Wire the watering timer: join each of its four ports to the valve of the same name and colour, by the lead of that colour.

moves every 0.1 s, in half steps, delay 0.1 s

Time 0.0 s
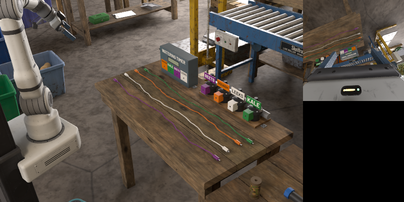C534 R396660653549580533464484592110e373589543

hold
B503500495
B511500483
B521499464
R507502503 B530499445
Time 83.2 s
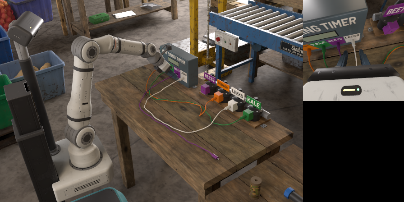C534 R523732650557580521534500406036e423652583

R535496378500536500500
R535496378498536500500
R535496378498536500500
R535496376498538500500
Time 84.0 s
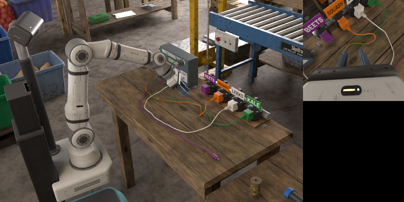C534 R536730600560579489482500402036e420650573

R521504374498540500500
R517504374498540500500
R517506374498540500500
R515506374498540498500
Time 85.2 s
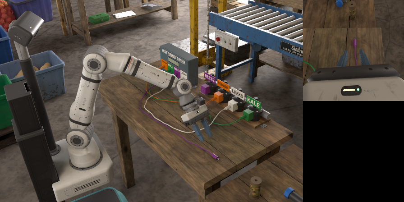C534 R548740524536579450419500441036e441656562

R514520472
R506510488
R502504496500500500500
hold
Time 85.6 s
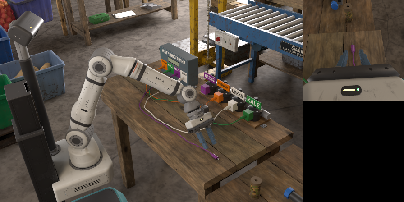C534 R549743520535578449418500443036e445657561

hold
hold
R508510494500500500492
R514522486
R516534480
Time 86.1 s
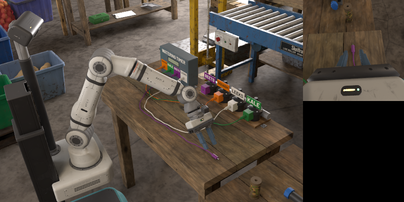C534 R551745518535578449418500443033e447658560

R514536480
R512532484
R508522490
R502512496
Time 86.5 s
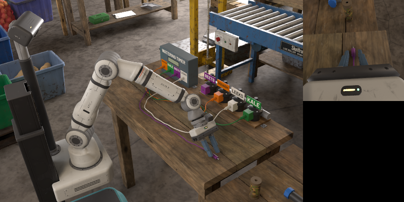C534 R553751515535578449418500443028e452661558

R500504498
R500502500
R500500500500500500472
hold
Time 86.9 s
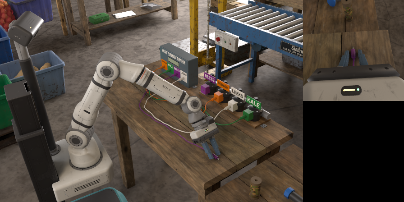C534 R553753515535578449418500443028e452661558

hold
hold
hold
hold
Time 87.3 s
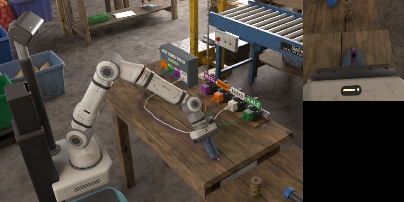C534 R553752515535578449418500443012e452661558

hold
hold
R498474510500496500500
R496448524500490500500
R495432556500478500500
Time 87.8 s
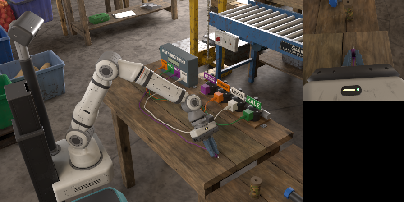C534 R553745518538578451421500439012e449659559

R495436584500466500500
R495450606500458500500
R497468618500454500500
R499482622500452502500
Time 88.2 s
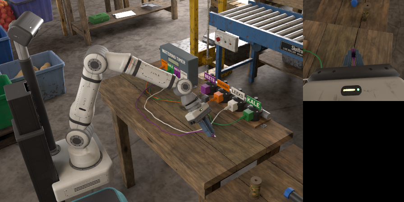C534 R552736539550578463441500420012e437654565

R499484622502450502500
R499486620502448500500
R495490618502448500500
R493494618500448500500
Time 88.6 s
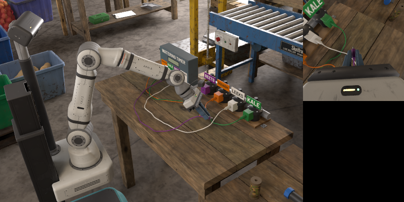C534 R552733565560579484475500403012e430652568

R491496618500448500500
R487500620502448500500
R483502622502450500500
R479504624502450500500
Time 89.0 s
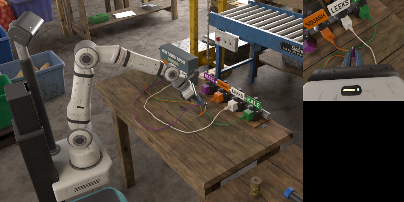C534 R548733594561578510517500401012e428651571

R477508624500450500500
R479518622500454502500
R485526618502458502500
R499536590502468500500
